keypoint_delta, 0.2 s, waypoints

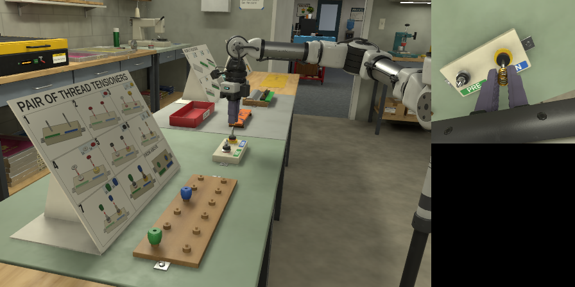R 65 298 1133, -1 100 0, 48 1 88, 13. Camera 399, 1 32 95, 100 -3 0

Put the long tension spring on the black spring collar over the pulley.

R500504500502500504498500496
